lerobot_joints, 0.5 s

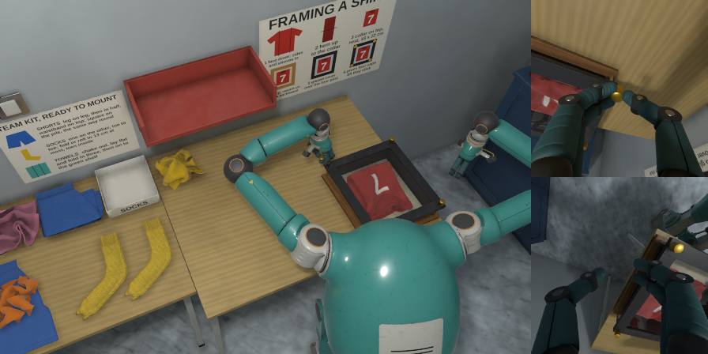R joints 109 110 -50 123 118 -101 -88, 385 -345 160, -1 1 -100, -69 72 1, 39, tips 0 -29 145, 12 27 146, -12 27 147. L joints 122 69 -61 111 -78 93 110, 502 123 140, 13 -15 -98, 78 62 1, 7, tips 0 12 143, 12 -11 145, -12 -13 146. Torso joints 288. Base. Camera -543 450 1491, 58 -7 -81, -11 -99 1
{"right_j1.pos": 108.8, "right_j2.pos": 110.2, "right_j3.pos": -49.8, "right_j4.pos": 123.3, "right_j5.pos": 117.5, "right_j6.pos": -101.3, "right_j7.pos": -87.6, "right_grip.pos": 31, "right_thumb_x.pos": 0.0, "right_thumb_y.pos": -28.7, "right_thumb_z.pos": 145.4, "right_index_x.pos": 11.5, "right_index_y.pos": 27.2, "right_index_z.pos": 146.5, "right_middle_x.pos": -11.5, "right_middle_y.pos": 27.4, "right_middle_z.pos": 146.8, "left_j1.pos": 122.1, "left_j2.pos": 69.5, "left_j3.pos": -60.9, "left_j4.pos": 111.1, "left_j5.pos": -78.3, "left_j6.pos": 92.6, "left_j7.pos": 110.2, "left_grip.pos": 6, "left_thumb_x.pos": 0.0, "left_thumb_y.pos": 12.0, "left_thumb_z.pos": 143.4, "left_index_x.pos": 11.5, "left_index_y.pos": -11.4, "left_index_z.pos": 144.9, "left_middle_x.pos": -11.5, "left_middle_y.pos": -13.3, "left_middle_z.pos": 145.5, "t1.pos": 288.1, "forward.pos": 0.0, "left.pos": 0.0, "turn_left.pos": 0.0}

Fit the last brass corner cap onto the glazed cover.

{"right_j1.pos": 108.8, "right_j2.pos": 110.2, "right_j3.pos": -49.7, "right_j4.pos": 123.4, "right_j5.pos": 117.6, "right_j6.pos": -101.3, "right_j7.pos": -87.5, "right_grip.pos": 31, "right_thumb_x.pos": 0.0, "right_thumb_y.pos": -28.8, "right_thumb_z.pos": 145.4, "right_index_x.pos": 11.5, "right_index_y.pos": 26.6, "right_index_z.pos": 146.4, "right_middle_x.pos": -11.5, "right_middle_y.pos": 27.6, "right_middle_z.pos": 146.8, "left_j1.pos": 123.1, "left_j2.pos": 64.0, "left_j3.pos": -61.1, "left_j4.pos": 108.0, "left_j5.pos": -78.9, "left_j6.pos": 92.7, "left_j7.pos": 107.1, "left_grip.pos": 0, "left_thumb_x.pos": 0.0, "left_thumb_y.pos": -1.0, "left_thumb_z.pos": 137.4, "left_index_x.pos": 11.5, "left_index_y.pos": -3.2, "left_index_z.pos": 141.2, "left_middle_x.pos": -11.5, "left_middle_y.pos": -0.6, "left_middle_z.pos": 140.6, "t1.pos": 288.1, "forward.pos": -0.1, "left.pos": 0.0, "turn_left.pos": 0.0}
